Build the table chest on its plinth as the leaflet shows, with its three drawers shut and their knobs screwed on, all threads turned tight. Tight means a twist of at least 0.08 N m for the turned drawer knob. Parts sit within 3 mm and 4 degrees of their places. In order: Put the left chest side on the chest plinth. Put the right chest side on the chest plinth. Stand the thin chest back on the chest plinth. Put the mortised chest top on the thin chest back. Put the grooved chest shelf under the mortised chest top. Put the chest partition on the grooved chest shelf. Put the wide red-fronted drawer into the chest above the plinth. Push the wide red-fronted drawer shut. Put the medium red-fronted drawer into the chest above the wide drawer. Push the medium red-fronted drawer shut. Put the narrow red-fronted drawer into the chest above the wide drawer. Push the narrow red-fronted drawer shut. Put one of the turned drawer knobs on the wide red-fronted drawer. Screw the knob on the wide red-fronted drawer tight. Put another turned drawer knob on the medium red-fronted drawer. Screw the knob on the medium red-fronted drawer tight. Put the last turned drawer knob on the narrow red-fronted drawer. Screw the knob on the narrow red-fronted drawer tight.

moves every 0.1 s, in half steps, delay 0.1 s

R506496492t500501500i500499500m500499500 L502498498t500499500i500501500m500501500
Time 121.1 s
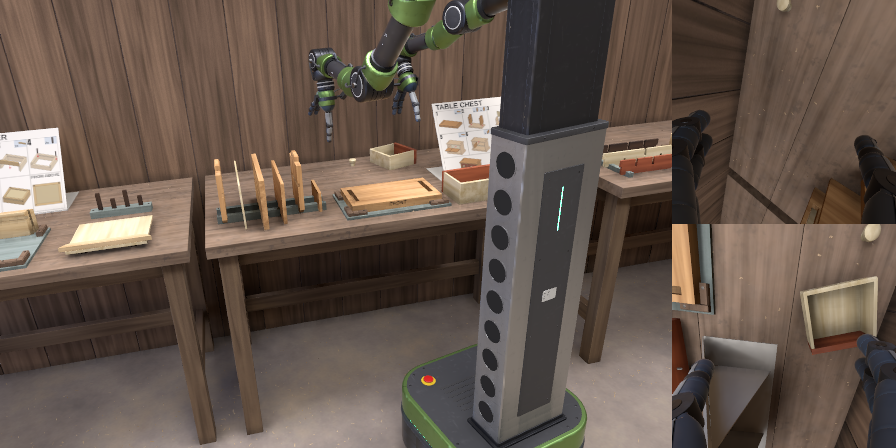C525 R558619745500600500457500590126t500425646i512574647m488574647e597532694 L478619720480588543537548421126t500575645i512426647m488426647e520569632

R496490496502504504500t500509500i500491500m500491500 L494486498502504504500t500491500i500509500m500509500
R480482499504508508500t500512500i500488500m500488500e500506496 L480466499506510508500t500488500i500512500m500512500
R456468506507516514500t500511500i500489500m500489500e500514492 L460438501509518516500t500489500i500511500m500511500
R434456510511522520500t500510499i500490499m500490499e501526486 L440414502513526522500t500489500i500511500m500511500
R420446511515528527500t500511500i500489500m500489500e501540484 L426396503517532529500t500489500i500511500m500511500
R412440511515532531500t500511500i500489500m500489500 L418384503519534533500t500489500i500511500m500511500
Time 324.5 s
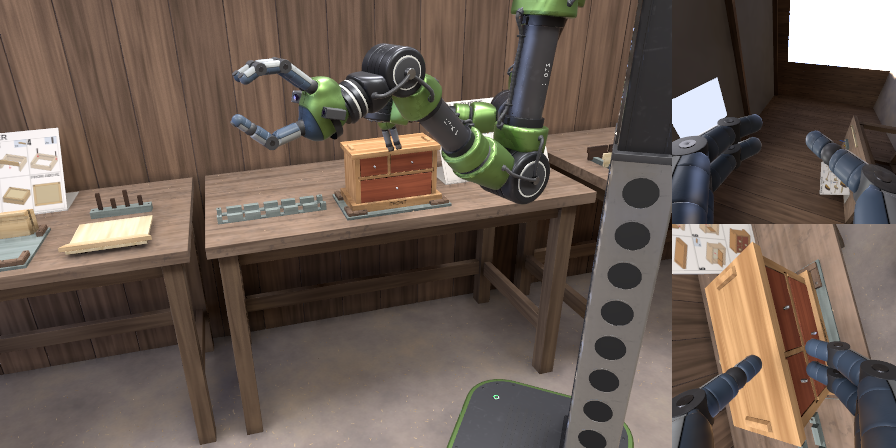C525 R535611640527582551507551414040t500471645i512528647m488528647e607584591 L466537426414475455478597488040t500529645i512472647m488472647e577588486

R505482572462476489500
R508486560470480493500
R506490546476484495500
R505492528486490498500
hold
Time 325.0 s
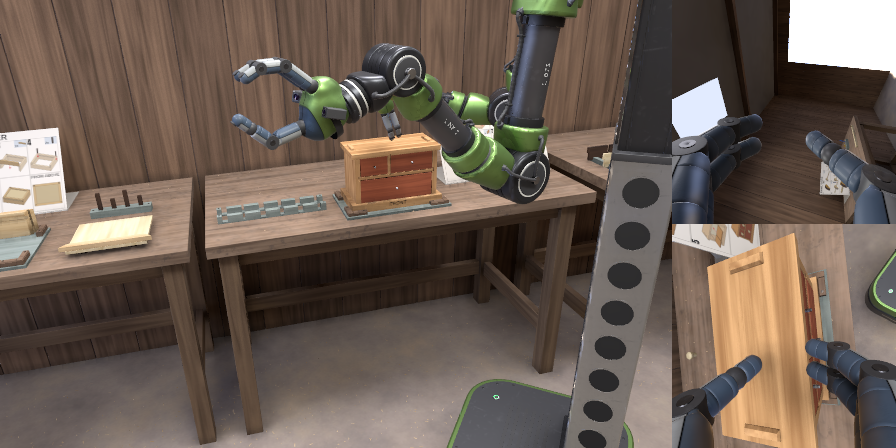C525 R535608652527589536521531407040t500471645i512528647m488528647e606584596 L466537427414475455477597488040t500529645i512472647m488472647e577588486

R504498506
hold
hold
hold
hold
B502499500
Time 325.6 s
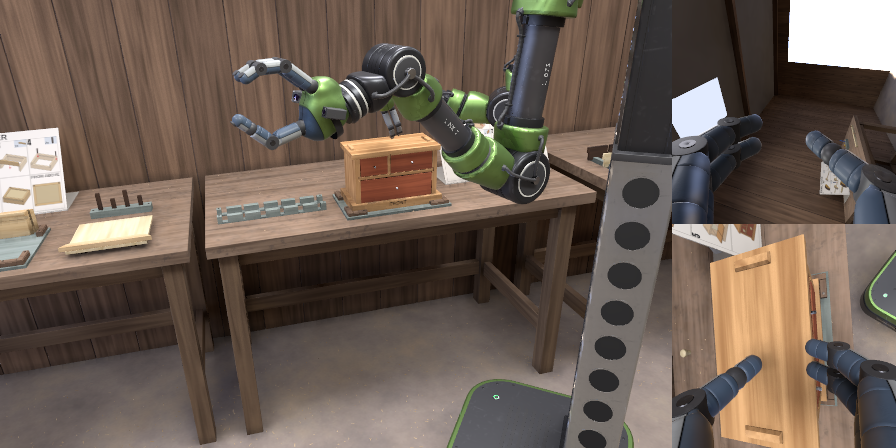C525 R536608653527590535523529407040t500471645i512528647m488528647e606584596 L466537427414475455477597488040t500529645i512472647m488472647e577588486

B508494500
B517487500
B527480500
B535474499
B542468499
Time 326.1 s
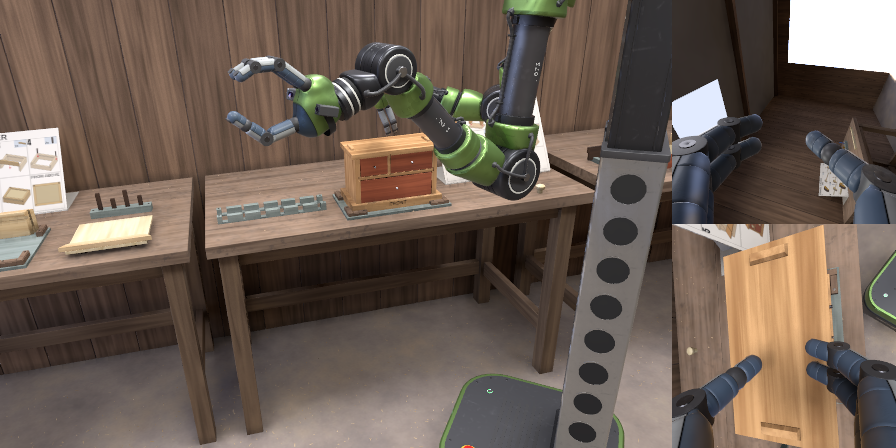C525 R531607664526590535523529407040t500471645i512528647m488528647e600584608 L461537437414474455477597488040t500529645i512472647m488472647e572588497

B548463499
R500500502 B552461499
B554459498
B555458498
B555459499
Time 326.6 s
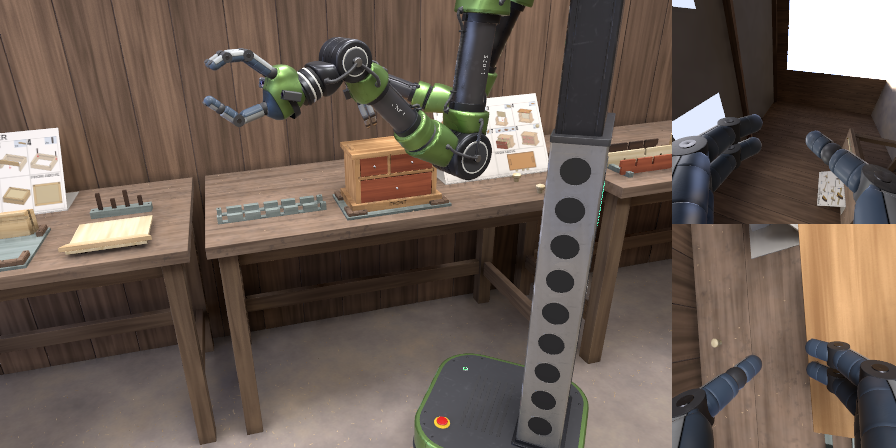C525 R516608695527590534523529407040t500471645i512528647m488528647e586584638 L445537469414475455477597488040t500529645i512472647m488472647e557588527

B552461499
B548464499
B543468499
B536473499
B527479499
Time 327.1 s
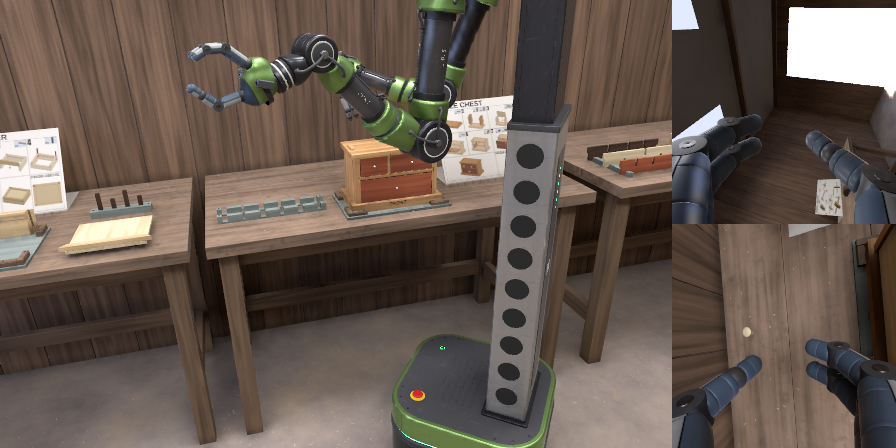C525 R503608723527590534522529407040t500471645i512528647m488528647e574584665 L432537497414474456477597488040t500529645i512472647m488472647e544588554

B518486500
B510493500
hold
hold
hold
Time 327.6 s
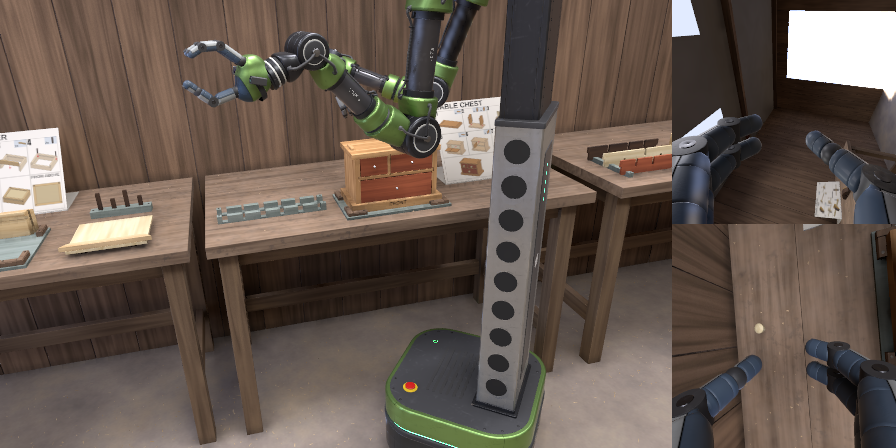C525 R501608728527590534522529407040t500471645i512528647m488528647e571584671 L430537502414474456477597488040t500529645i512472647m488472647e541588560

hold
hold
hold
hold
hold
